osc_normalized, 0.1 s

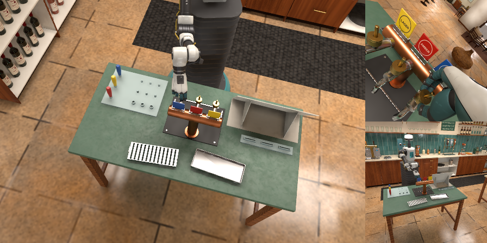R 618 -251 229, 0 1 -100, 100 -2 0, 24, tips 14 28 124, 24 67 125, 6 67 125, -10 40 61, -21 40 55. Base. Camera 1432 -407 1552, -45 10 -89, 10 99 6

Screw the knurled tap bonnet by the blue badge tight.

[0.001, 0.002, 0.000, 0.006, -0.011, -0.295, 0.80, 0.000, 0.000, 0.000, 0.000, 0.000, 0.000, 0.000, 0.000, 0.000, 0.000, 0.000, 0.000, 0.000, 0.000, 0.000, 0.000, 0.000, 0.000]
